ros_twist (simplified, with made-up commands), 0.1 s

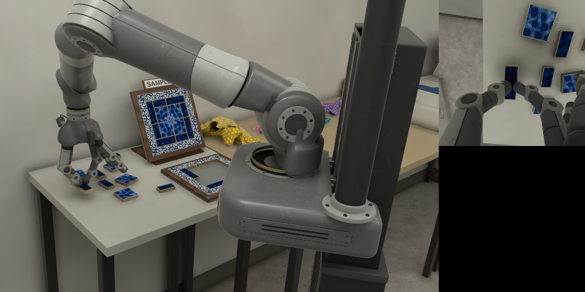R 598 -224 856, 0 0 -100, -58 -82 0, 2, tips 0 -13 176, 30 113 166, 0 13 178, -30 115 165. Base. Camera 53 917 1482, 14 -91 -39, -98 -17 6

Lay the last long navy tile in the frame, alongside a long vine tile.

twist: {linear: {x: -0.184, y: -0.167, z: 0.012}, angular: {x: -0.01, y: 0.00, z: -0.94}}
gripper: {position: 0.000}
thumb: {thumb_x: 0.000, thumb_y: 0.000, thumb_z: 0.000}
index: {index_x: 0.000, index_y: -0.045, index_z: 0.026}
middle: {middle_x: 0.000, middle_y: 0.000, middle_z: 0.000}
ring: {ring_x: 0.000, ring_y: 0.000, ring_z: 0.000}
cmd_vel: {linear: {x: 0.000, y: 0.000}, angular: {z: 0.00}}
